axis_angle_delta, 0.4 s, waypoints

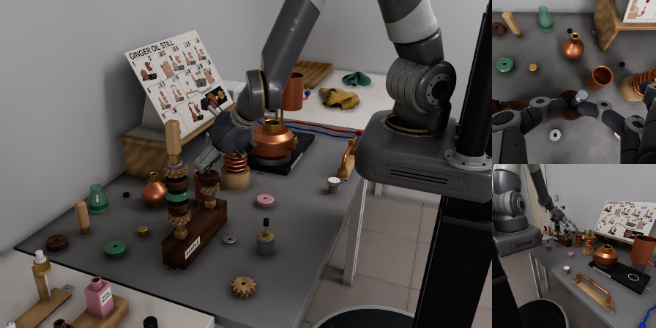R 518 178 973, 58 -15 -80, -15 -99 7, 12, tips 0 -21 158, 30 104 171, 0 14 161, -30 105 171. Base. Camera 17 1076 1477, 36 -82 -44, -91 -41 0

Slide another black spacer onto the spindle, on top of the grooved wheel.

position: -0.1 -0.1 -2.2; rotation: 0.48 -0.88 -0.05 0.1; gripper: 0.0; thumb: 0.0 0.2 -0.1; index: 0.0 -0.4 0.3; middle: 0.0 -0.4 -0.2; ring: 0.0 -0.3 0.2
base: 0.0 0.0 0.1
